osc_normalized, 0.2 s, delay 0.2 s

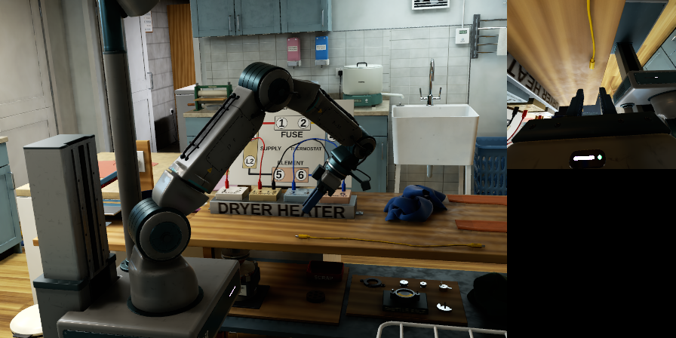R 318 398 93, -61 -6 -79, 10 -100 0, 29. Base. Camera 518 -966 556, -24 94 -25, 97 23 -5

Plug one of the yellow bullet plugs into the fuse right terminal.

[0.001, -0.003, -0.068, 0.003, 0.028, -0.035, 0.47, 0.000, 0.000, 0.000]
